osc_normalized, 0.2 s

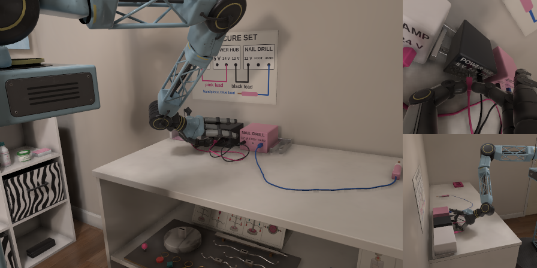R 825 166 39, 84 -21 -50, 14 -80 58, 6, tips 0 -17 158, 30 105 172, 0 13 160, -30 94 177. Base. Camera -128 -655 420, 70 66 -27, 68 -73 -4

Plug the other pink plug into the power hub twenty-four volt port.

[0.014, 0.003, 0.000, 0.000, 0.000, 0.000, 1.00, 0.000, 0.000, 0.000, 0.000, 0.000, 0.000, 0.000, 0.000, 0.000, 0.000, 0.000, 0.000, 0.000, 0.000, 0.000]
